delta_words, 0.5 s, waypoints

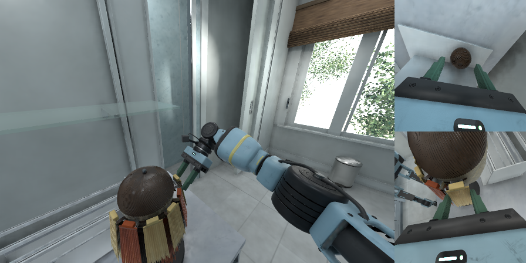R -58 327 376, -56 71 -44, -62 0 79, 46. L -687 531 202, 19 97 17, -68 1 73, 70. Base. Camera 601, 0 34 94, 100 0 0

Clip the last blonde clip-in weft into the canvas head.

R left 4 down 2 near 4 tipaway 0 close 12 L right 2 down 13 away 4 B500500500
